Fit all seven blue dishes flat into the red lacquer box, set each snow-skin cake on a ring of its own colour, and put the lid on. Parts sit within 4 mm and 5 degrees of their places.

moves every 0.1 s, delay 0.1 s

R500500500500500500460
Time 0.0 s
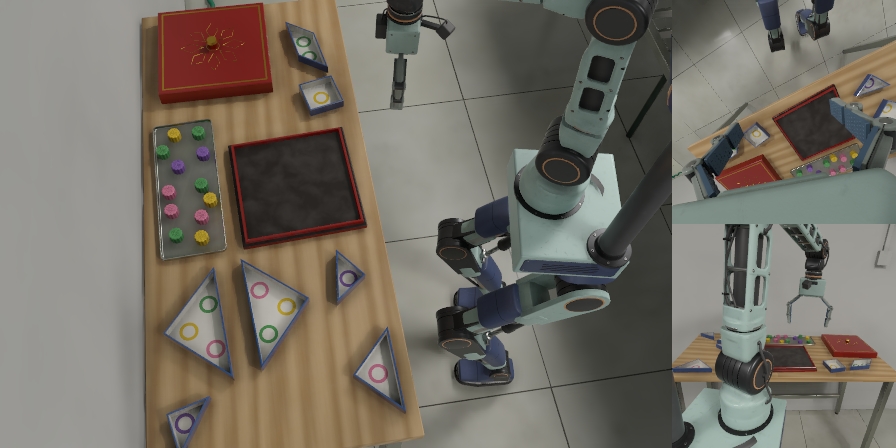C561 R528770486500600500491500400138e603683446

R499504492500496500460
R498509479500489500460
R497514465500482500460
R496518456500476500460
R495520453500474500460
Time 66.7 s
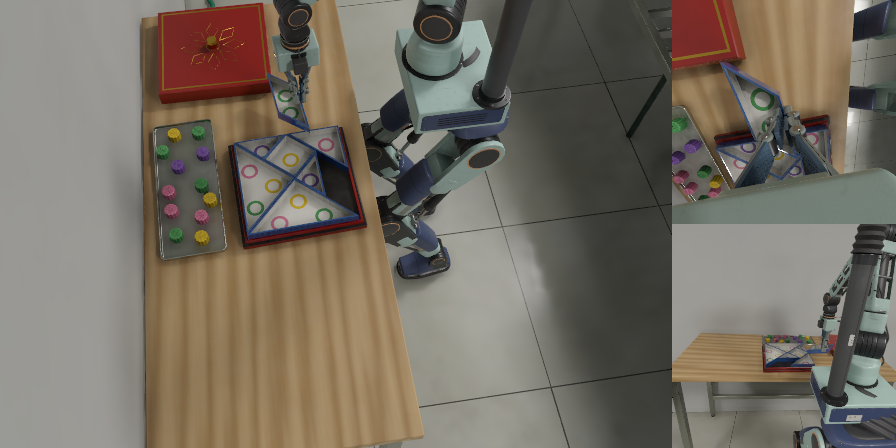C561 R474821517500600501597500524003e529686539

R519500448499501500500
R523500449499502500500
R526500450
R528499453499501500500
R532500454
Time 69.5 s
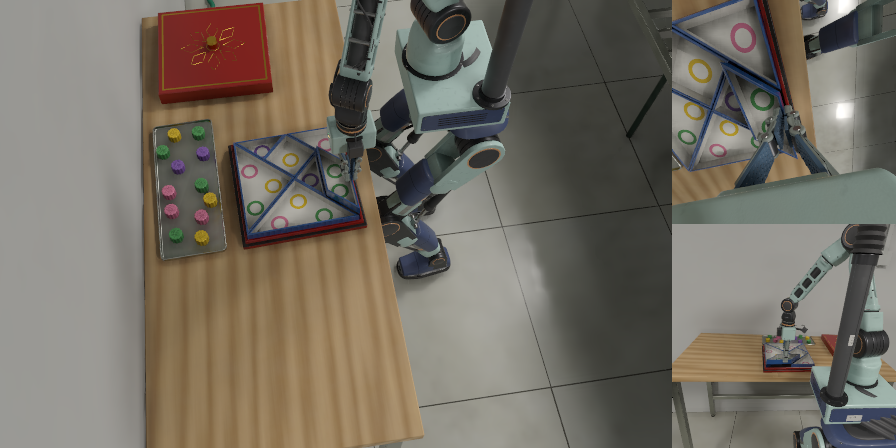C561 R503826467500600500598500519003e525689521

R500505500
R500505500
R500505500
R500505500
R500505500
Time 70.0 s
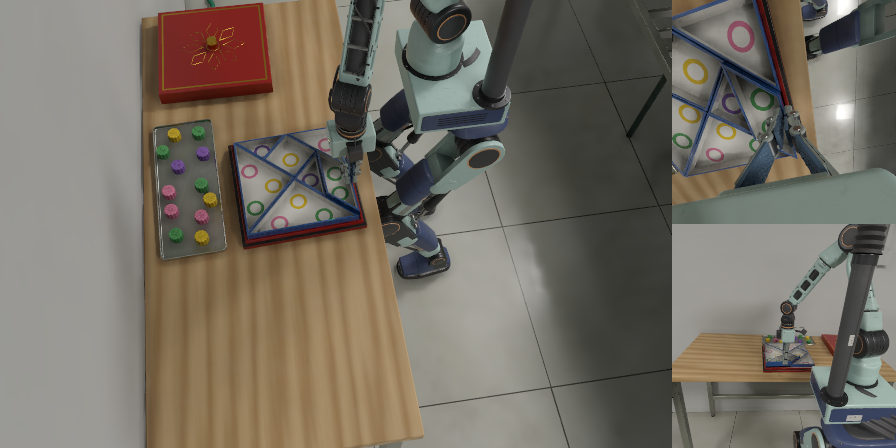C561 R503829467500600501598500519003e522691519

R500505500
R500505500
R500505500
R500503500
R500501500
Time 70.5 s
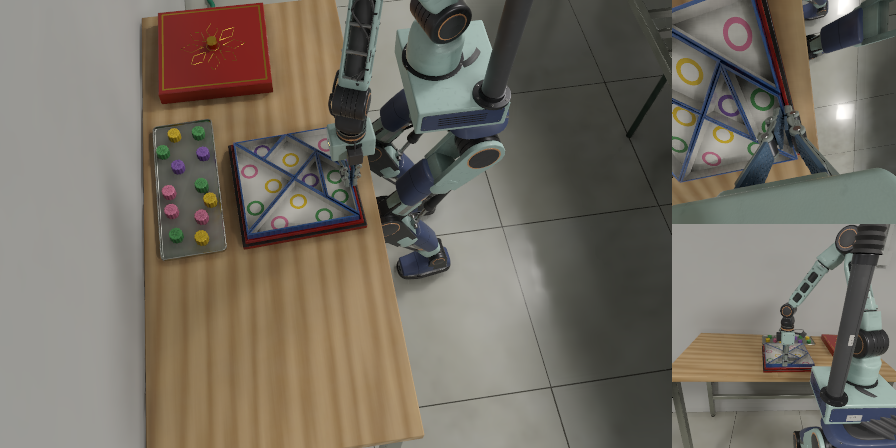C561 R503832467500600501598500519003e520692517

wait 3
R500500500
hold
R501501500500500500510
R500501500500500500508
hold
R500500500
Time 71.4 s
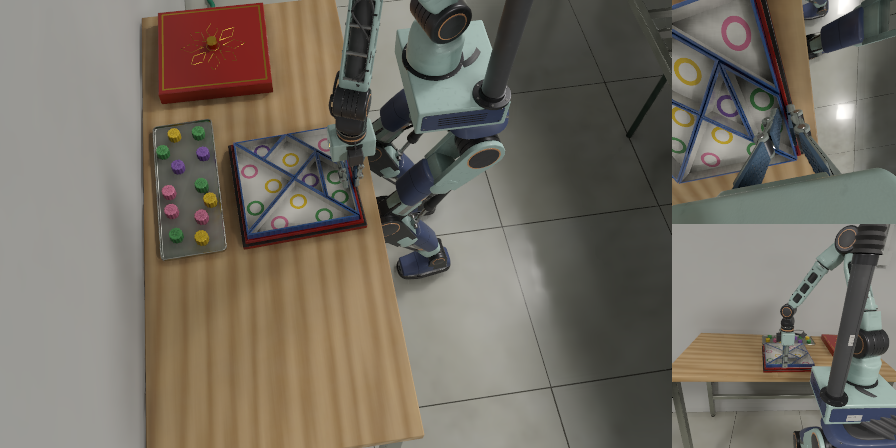C561 R503832467500600501598500519016e520692516

R501498500
R500488500
R496479499500501500500
R477480495499505500500
R457488490500508500527
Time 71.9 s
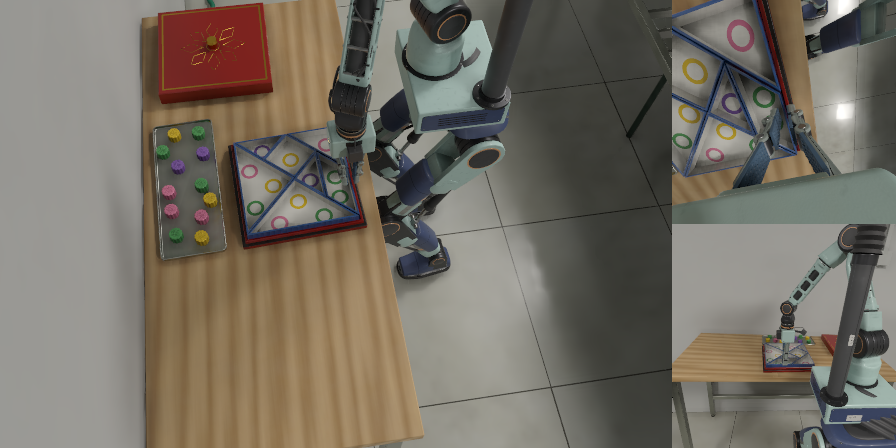C561 R503829467500600501598500519014e523690519

R446496489500509499500
R445499488500509500500
R445500488500509500500
R446500488500509501500
R444500488499509501500
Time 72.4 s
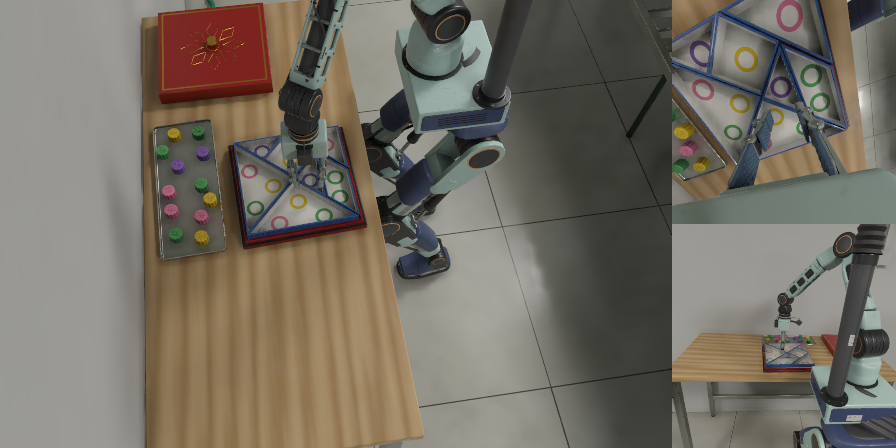C561 R476824461501600501600499502041e510697517

R446500488499509501500
R446500489500510501500
R445500488500510501500
R446500488500509501500e473530491
R447501488499508501500e474533489
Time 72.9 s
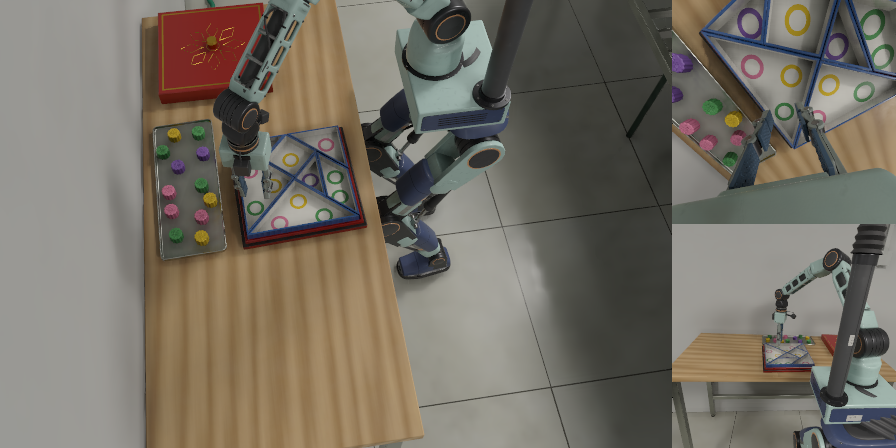C561 R446824455501600501599499484041e495710512

R447502488499509501500e477536486
R449503488499509502500e478538484
R460505491500507502500
R474506494500505501500
R487504496
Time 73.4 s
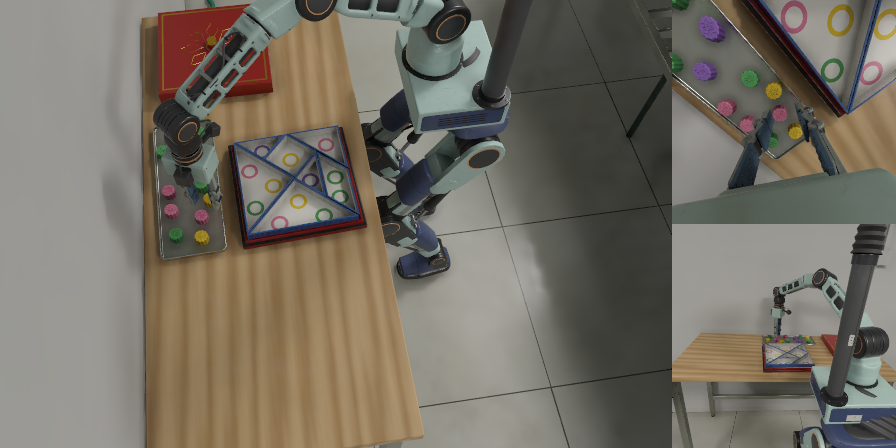C561 R419826450501600500595499469041e482730505

hold
R499499500
hold
R500501500
R501508497
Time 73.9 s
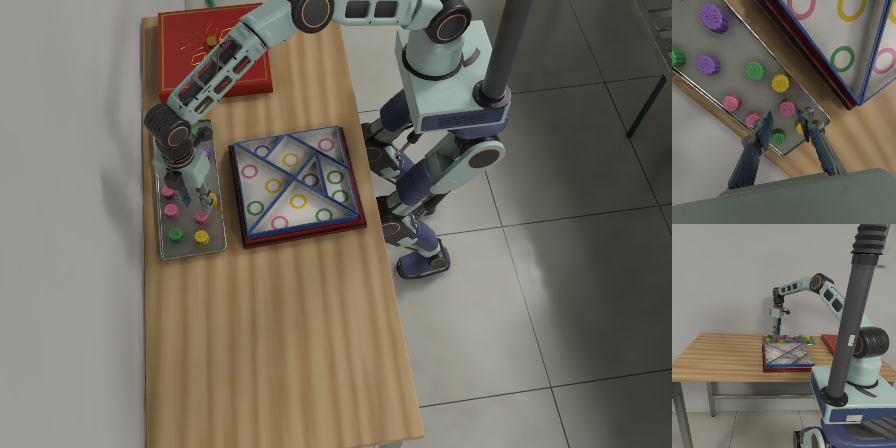C561 R416827449500600500594500467041e481734503

R502515494
R501518495
R501517498
R500510500
R500505500
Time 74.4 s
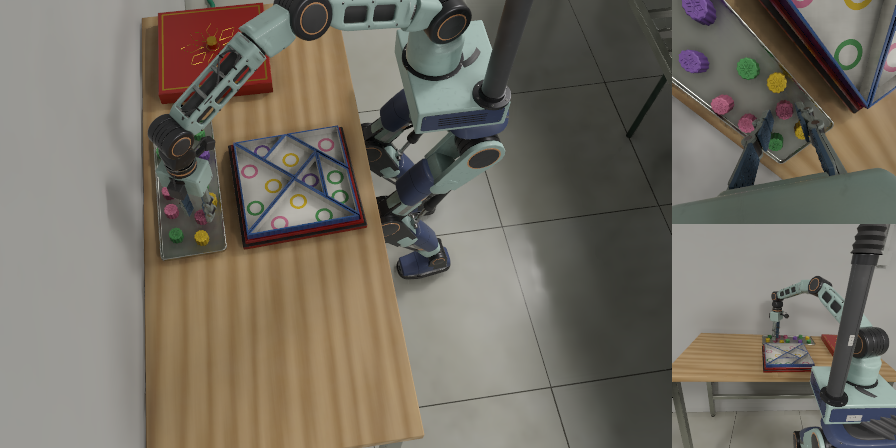C561 R416834447500600500594500467041e480737502

hold
hold
R501500500500500501486
hold
R500500500500500500500
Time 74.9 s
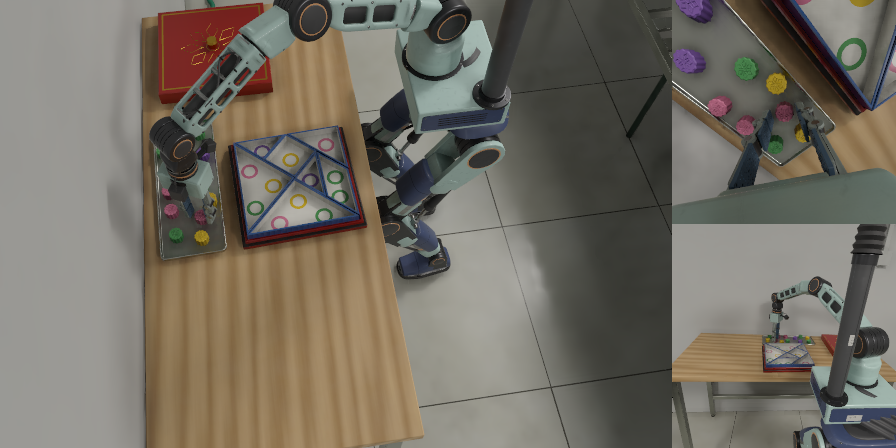C561 R416835447500600500594500467041e480737502

hold
hold
hold
R500498500
R500488500
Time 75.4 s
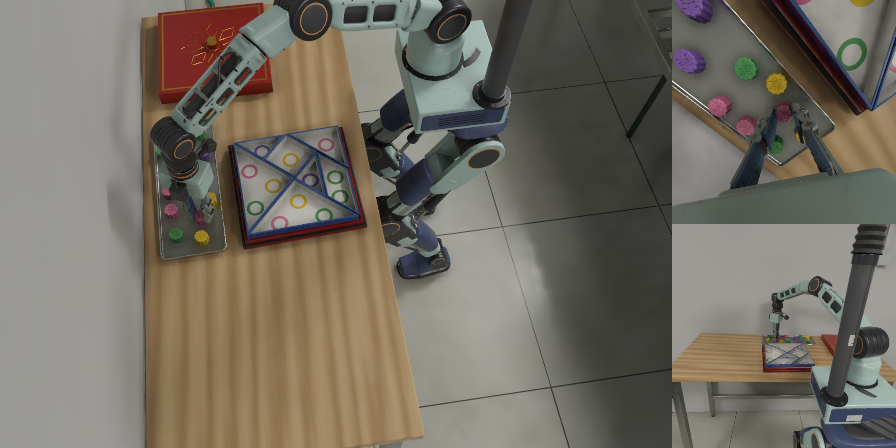C561 R416835447500600500594500467028e480737502

R502476501
R510472506500502500500
R520475514500504500500
R530481522500504500500
R538489526500504499500
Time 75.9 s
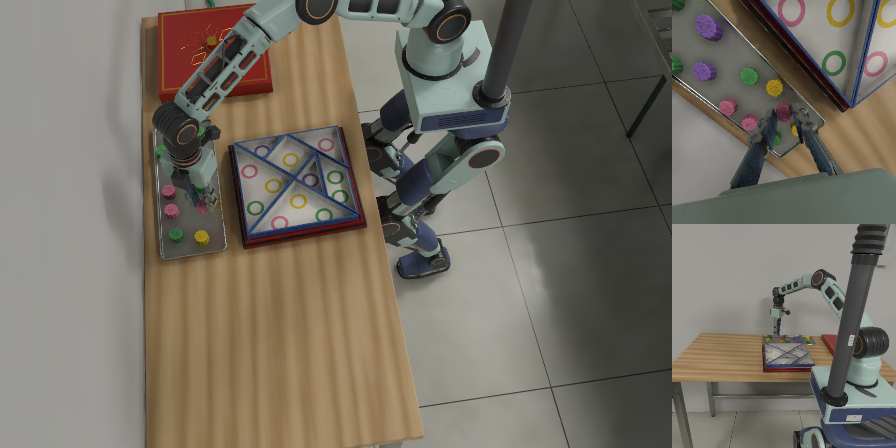C561 R421824450499600500593501465028e484727506

R541495528500504499500
R542498529500505499500
R543500530500505499500
R542501529501504499500
R542500530501504499500
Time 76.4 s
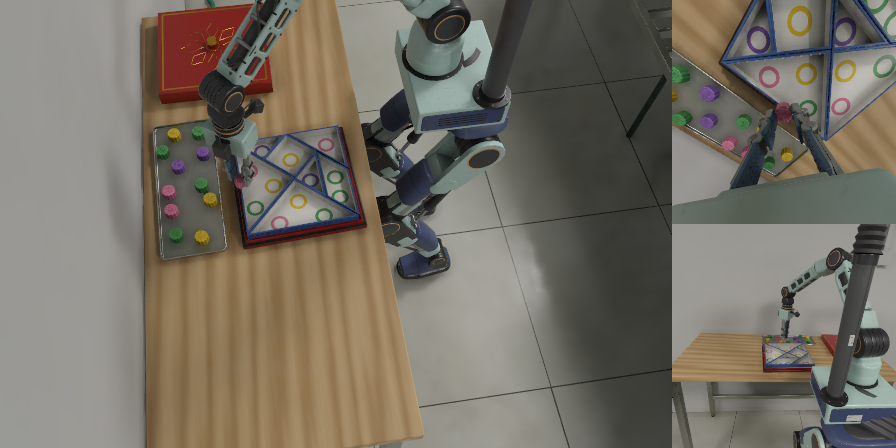C561 R443821465499600499590501457028e498706517

R542499529501504499500
R541500529501504499500
R541501529500505499500
R542500530500505499500
R542500529501504499500
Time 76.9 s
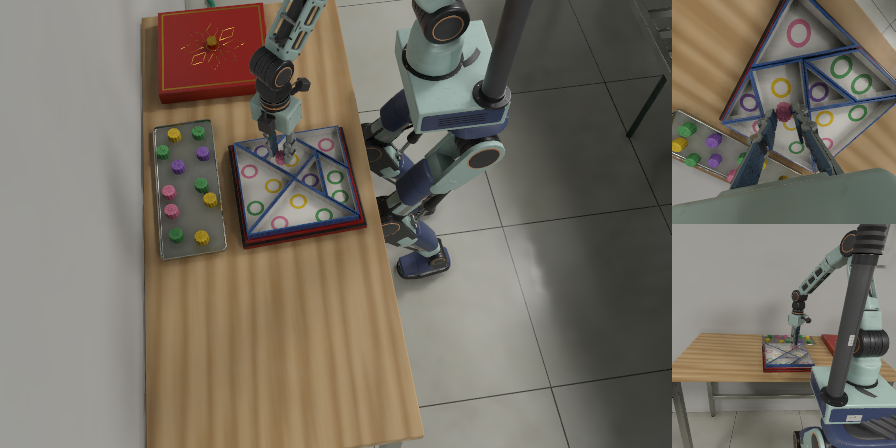C561 R466822481499600499586501450028e515693525

R540502527501504499500
R537503525500504499500
R530504521500503499500
R520505514501502499500
R509505507
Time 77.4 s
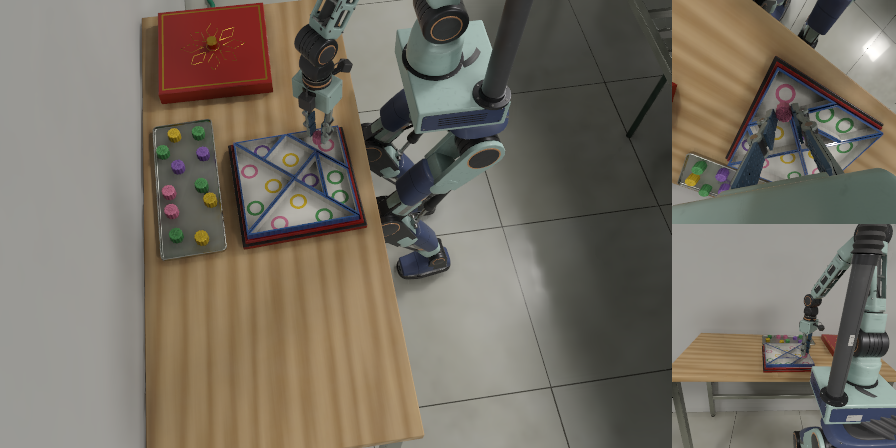C561 R485822494499600499583501444028e532686530

R503502502
R500500500500500499500
hold
hold
R501502500
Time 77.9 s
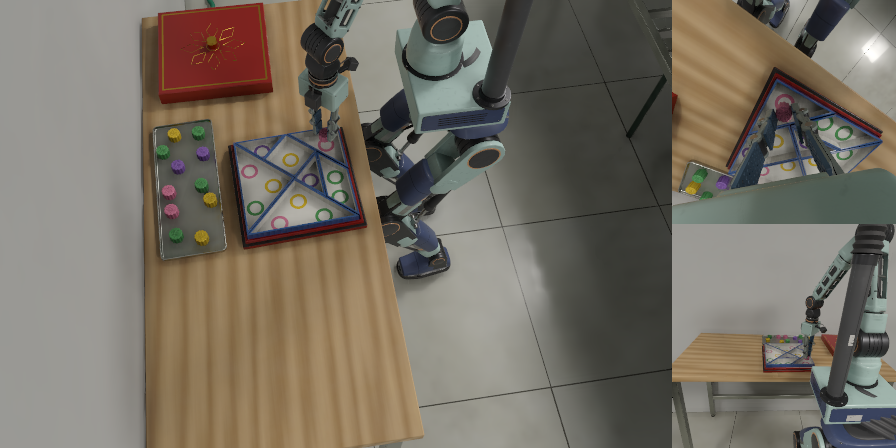C561 R489824496500600500582500443028e532686531

R501504499
R501509499
R500512499
R500513500
R500513500
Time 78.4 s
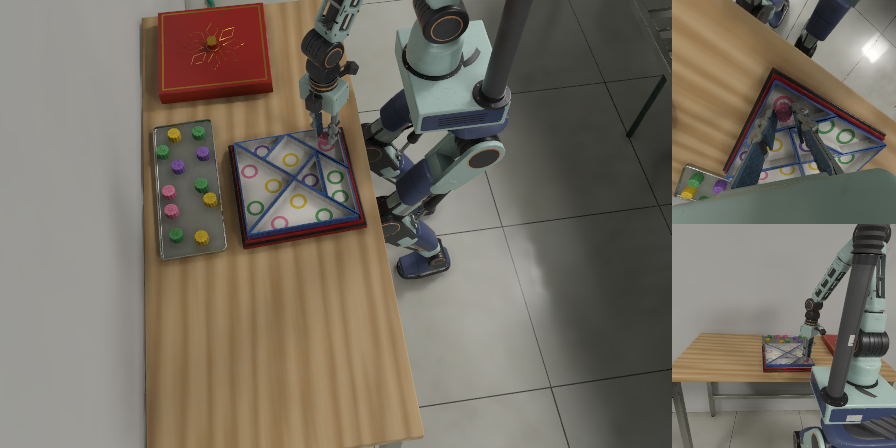C561 R489827496500600500582500443028e529687530

R500509500
R500504500500500500508
hold
hold
hold
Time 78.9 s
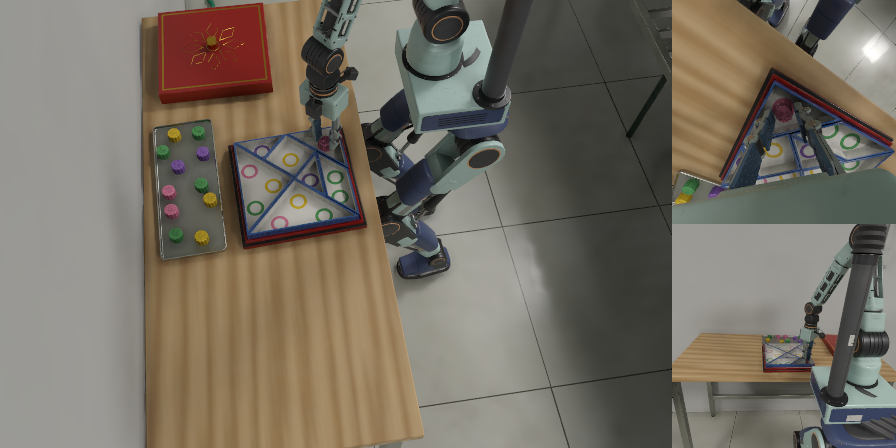C561 R489831496500600500582500443036e525688528

R500499500
R500491500
R496483501
R478484502500501500500
R459490504500501500505
R449495505500501500500
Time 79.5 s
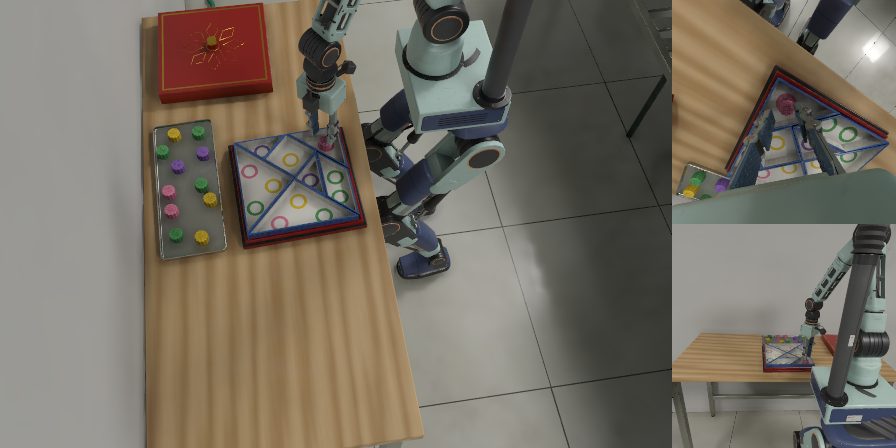C561 R485826496500600500582500442036e528687530

R448498505500501500500
R448500505500501500500
R447501505
R449500504500501501500
R448500505500502501500
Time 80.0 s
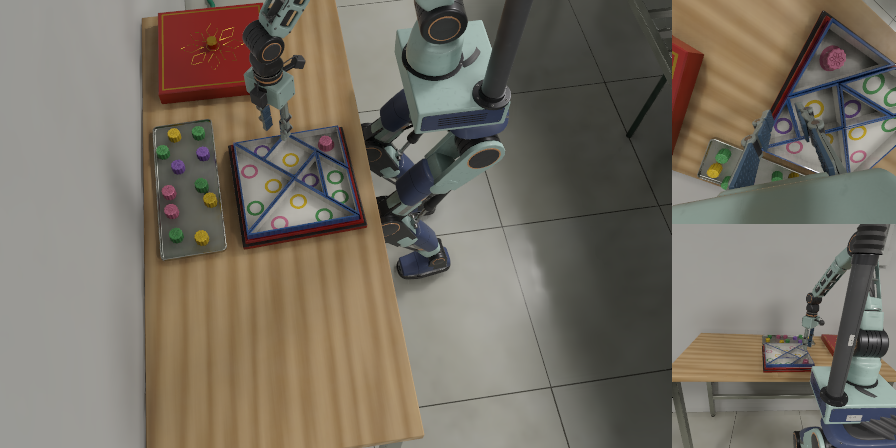C561 R460825499501600500581499441041e511694531

R448500505
R449500505500501501500e470521504
R449500505
R449500505500501501500
R449500504500501501500
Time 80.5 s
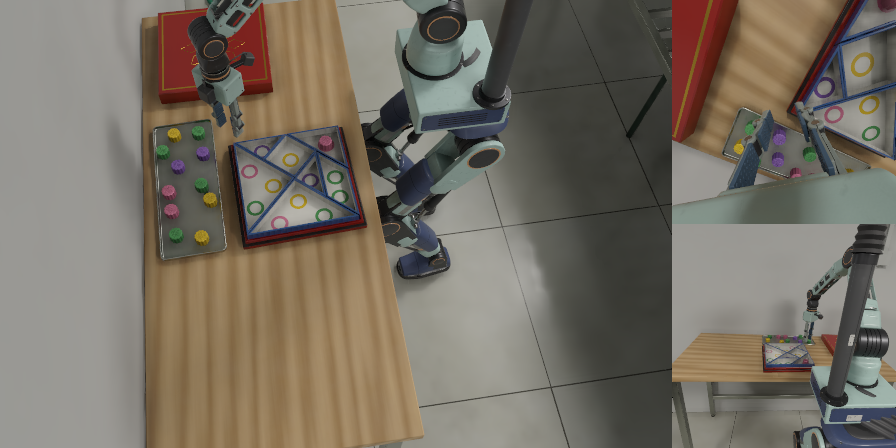C561 R429824502501600500579499439041e494705533

R449501504
R450502504500501501500
R452503504
R463505503500501502500
R474506503
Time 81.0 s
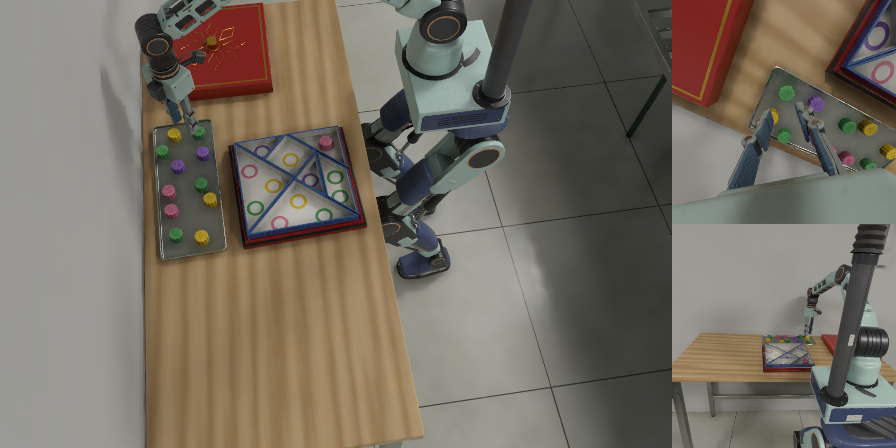C561 R404825505501600500578499438041e478724531

R487503501
R495501500
hold
hold
R500507500
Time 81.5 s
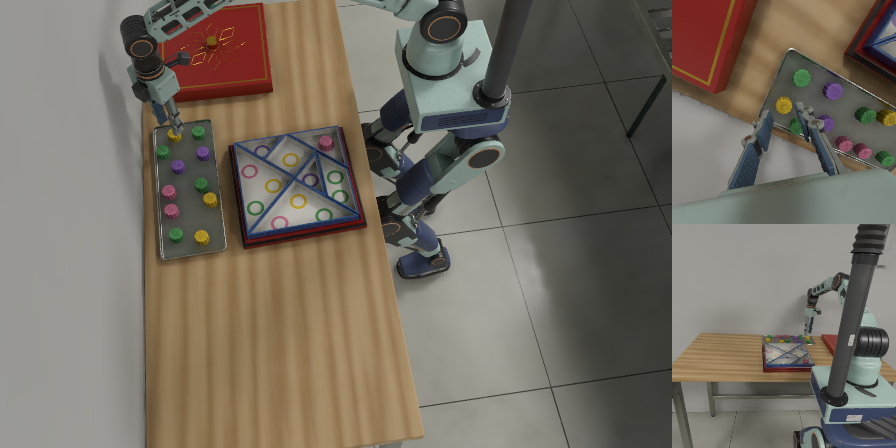C561 R394827506500600500578500437041e475731530

R500515500
R500519501
R500517500
R500511500
R500505500
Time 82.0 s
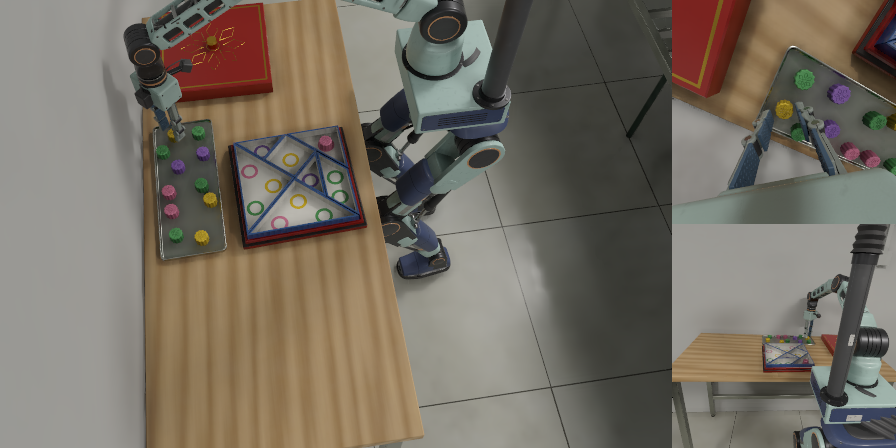C561 R394833506500600500578500437041e473733530

hold
R500500500500500500486
R500500500
hold
hold
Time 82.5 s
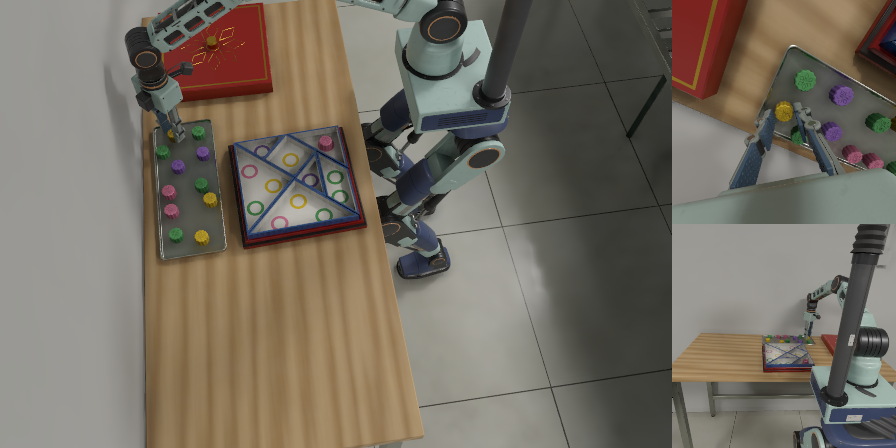C561 R394835506500600500578500437030e473734530

R500499500
R500492500
R500484500
R501475500
R505472499
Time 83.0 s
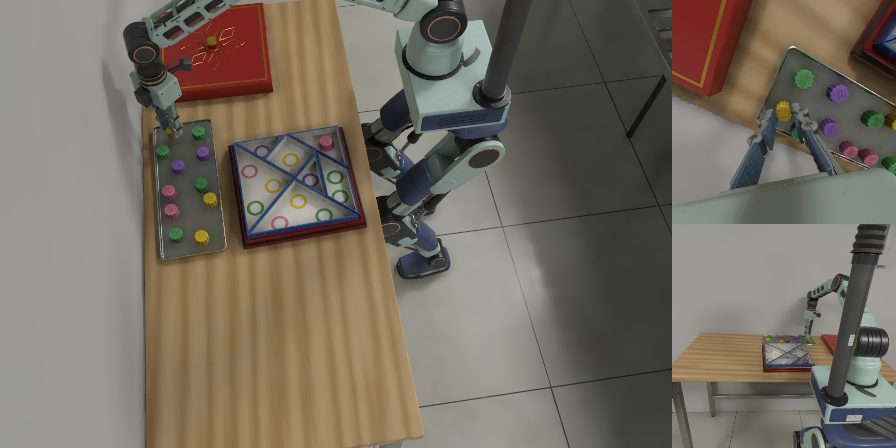C561 R395830506500600500578500437028e474732530

R522476494
R542486488
R553493485
R553497485
R553499485
